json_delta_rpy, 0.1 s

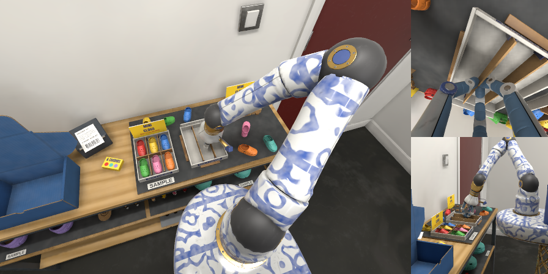R 439 -15 44, 33 -1 -94, 5 100 0, 0, tips 0 -9 147, 6 4 146, -6 5 146. Base. Head -17 56. Camera 8 130 732, 53 -16 -83, -29 -96 0

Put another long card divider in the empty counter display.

{"arm": {"position": {"x": -0.7, "y": 0.4, "z": -2.0}}}
